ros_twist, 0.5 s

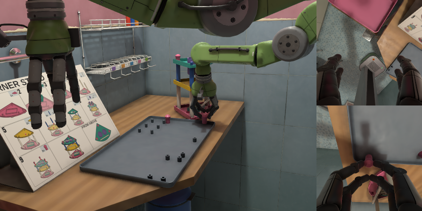R 464 -264 50, 12 -27 -95, 92 38 0, 18, tips 19 -18 146, 18 16 146, -18 7 143, -18 -6 143. L 330 451 269, 0 0 -100, 71 -70 0, 126, tips 18 74 147, 18 -74 147, -18 -74 147, -18 74 147. Base. Camera -141 731 409, 63 -73 -27, -77 -64 -4

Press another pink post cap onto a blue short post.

right_twist: {linear: {x: -0.001, y: 0.001, z: 0.042}, angular: {x: 0.00, y: 0.00, z: 0.00}}
right_gripper: {position: 0.003}
right_thumb: {thumb_x: 0.000, thumb_y: 0.000, thumb_z: 0.000}
right_index: {index_x: 0.000, index_y: 0.000, index_z: 0.000}
right_middle: {middle_x: 0.000, middle_y: 0.000, middle_z: 0.000}
right_ring: {ring_x: 0.000, ring_y: 0.000, ring_z: 0.000}
left_twist: {linear: {x: 0.000, y: 0.000, z: 0.000}, angular: {x: 0.00, y: 0.00, z: 0.00}}
left_gripper: {position: 0.126}
left_thumb: {thumb_x: 0.000, thumb_y: 0.000, thumb_z: 0.000}
left_index: {index_x: 0.000, index_y: 0.000, index_z: 0.000}
left_middle: {middle_x: 0.000, middle_y: 0.000, middle_z: 0.000}
left_ring: {ring_x: 0.000, ring_y: 0.000, ring_z: 0.000}
cmd_vel: {linear: {x: 0.000, y: 0.000}, angular: {z: 0.000}}
